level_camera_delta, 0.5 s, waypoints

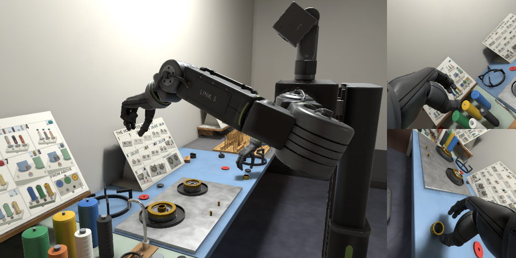R 262 494 1373, -1 100 0, -94 -1 -33, 44, tips 12 11 104, 20 67 105, 5 68 105, -9 34 55, -18 33 50. L -145 155 717, -29 94 20, 76 35 -55, 22, tips 13 -22 104, 20 -56 105, 5 -56 105, -8 -34 55, -18 -33 50. Base. Camera 555, 0 21 98, 100 0 0

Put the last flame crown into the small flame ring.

R500543498500500499501t500500501i500500500m500500500r500500500l500500500 L500500500500500500501t500500500m500500499r500500500l500500500 B500500500
